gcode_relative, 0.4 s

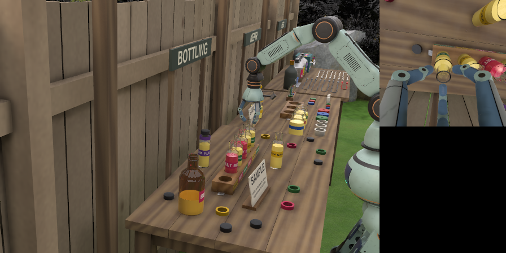R 533 -115 172, -1 1 -100, 38 92 0, 45, tips 0 -30 146, 26 15 146, -26 15 147. Base. Camera 153 1870 743, 31 -90 -30, -94 -34 4

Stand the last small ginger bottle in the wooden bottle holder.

G91 G1 X-52.8 Y41.0 Z27.8 A0.0 B-0.1 C0.0 S44.8
